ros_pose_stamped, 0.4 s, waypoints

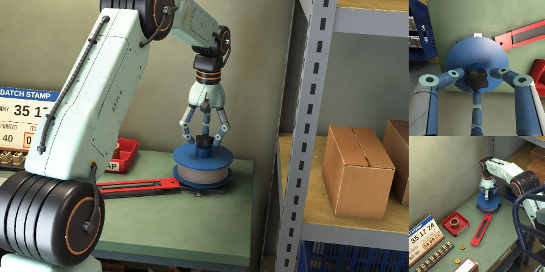R 518 -262 126, 0 0 -100, 61 79 0, 55, tips 0 -35 146, 31 18 146, -30 18 146. Base. Camera -643 -159 659, 91 -8 -41, -6 -100 5
pose: {position: {x: 0.5184, y: -0.2624, z: 0.1261}, orientation: {x: -0.324, y: -0.946, z: -0.001, w: 0.002}}
gripper: {position: 0.0548}
thumb: {thumb_x: 0.0000, thumb_y: -0.0353, thumb_z: 0.1465}
index: {index_x: 0.0306, index_y: 0.0181, index_z: 0.1462}
middle: {middle_x: -0.0304, middle_y: 0.0179, middle_z: 0.1463}
base: {forward: 0.0000, left: 0.0000, turn_left: 0.000}

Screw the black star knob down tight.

pose: {position: {x: 0.5185, y: -0.2623, z: 0.1260}, orientation: {x: -0.325, y: -0.946, z: 0.000, w: 0.002}}
gripper: {position: 0.0456}
thumb: {thumb_x: 0.0000, thumb_y: -0.0303, thumb_z: 0.1465}
index: {index_x: 0.0276, index_y: 0.0161, index_z: 0.1462}
middle: {middle_x: -0.0264, middle_y: 0.0159, middle_z: 0.1463}
base: {forward: -0.0005, left: -0.0001, turn_left: 0.000}
